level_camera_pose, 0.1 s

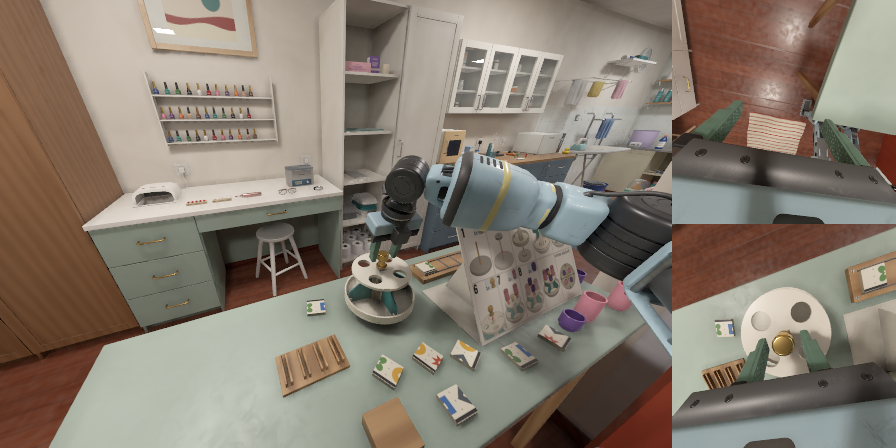R 116 309 461, -8 96 25, 95 0 31, 44. L -477 305 -53, -1 100 1, 93 0 37, 110. Base. Camera 474, 0 44 90, 100 0 0
R529577365492596525595500531044 L381576237499600501593500537110 B500500500

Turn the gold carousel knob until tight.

R529577365493598521594500534044
